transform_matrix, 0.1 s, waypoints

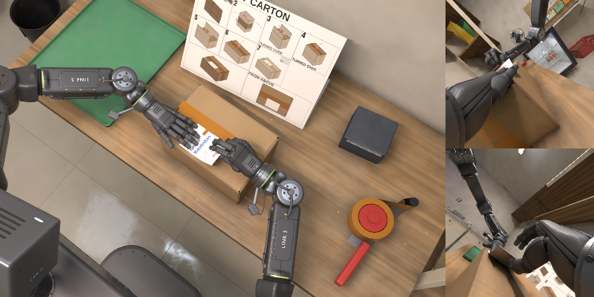R 498 -32 166, 1 88 -48, 1 48 88, 26, tips 13 17 104, 19 55 105, 5 55 105, -9 34 53, -18 33 48. L 482 105 74, -2 -43 -90, 0 90 -43, 27, tips 47 -87 62, 23 -122 79, 4 -131 83, -15 -124 80, -34 -104 70. Base. Camera 192 -275 1182, 29 21 -93, 59 -81 0
right matrix: -1.000 0.006 0.014 0.498 0.015 0.482 0.876 -0.032 -0.001 0.876 -0.482 0.166; gripper: 0.026; thumb: 0.013 0.017 0.104; index: 0.019 0.055 0.105; middle: 0.005 0.055 0.105; ring: -0.009 0.034 0.053; little: -0.018 0.033 0.048
left matrix: -1.000 -0.004 -0.017 0.482 0.004 0.901 -0.434 0.105 0.017 -0.434 -0.901 0.074; gripper: 0.027; thumb: 0.047 -0.087 0.062; index: 0.023 -0.122 0.079; middle: 0.004 -0.131 0.083; ring: -0.015 -0.124 0.080; little: -0.034 -0.104 0.070
base: 0.000 0.000 0.000

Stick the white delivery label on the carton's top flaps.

right matrix: -1.000 0.006 0.013 0.498 0.015 0.482 0.876 -0.049 -0.001 0.876 -0.482 0.170; gripper: 0.027; thumb: 0.014 0.017 0.104; ring: -0.009 0.034 0.054
left matrix: -1.000 0.002 -0.018 0.482 0.009 0.916 -0.401 0.107 0.016 -0.401 -0.916 0.066; gripper: 0.022; thumb: 0.047 -0.087 0.063; index: 0.024 -0.120 0.081; middle: 0.004 -0.125 0.090; ring: -0.015 -0.120 0.084; little: -0.035 -0.104 0.068
